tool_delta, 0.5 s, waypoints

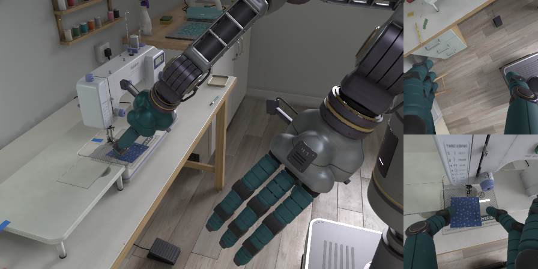R -225 607 931, -50 78 37, 47 -11 88, 87, tips 0 -58 232, 37 163 208, 0 57 235, -37 164 207. L 130 485 493, -36 92 13, 70 18 70, 202, tips 0 120 232, 37 -117 235, 0 -116 235, -37 -117 234. Camera 1472, 0 53 85, 100 0 0

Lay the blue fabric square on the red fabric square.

R501518499500500500503t500498500i500501499m500500500r500500500 L500500500i500500500m500500500r500500500
